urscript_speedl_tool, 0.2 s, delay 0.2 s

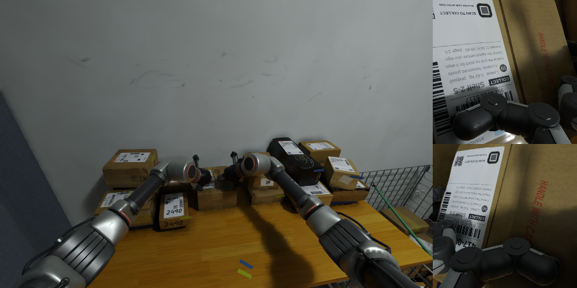R 14 531 666, -55 69 46, 82 38 42, 41, tips 0 24 98, 23 83 142, 0 83 142, -23 83 142. L -25 534 660, 39 70 60, 91 -37 -16, 41, tips 0 -24 98, 23 -83 142, 0 -83 142, -23 -83 142. Base. Camera 637, 0 46 89, 100 0 0

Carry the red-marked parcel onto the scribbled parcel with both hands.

speedl(in_tool([0.128, -0.085, -0.141, 0.00, 0.00, 0.00]), a=5) # right
rq_move(202) # right
set_thumb([0.000, 0.000, 0.000]) # right
set_index([0.000, 0.000, 0.000]) # right
set_middle([0.000, 0.000, 0.000]) # right
set_ring([0.000, 0.000, 0.000]) # right
speedl(in_tool([0.125, 0.078, -0.145, 0.00, 0.00, 0.00]), a=5) # left
rq_move(202) # left
set_thumb([0.000, 0.000, 0.000]) # left
set_index([0.000, 0.000, 0.000]) # left
set_middle([0.000, 0.000, 0.000]) # left
set_ring([0.000, 0.000, 0.000]) # left
set_base([0.000, 0.000, 0.00])
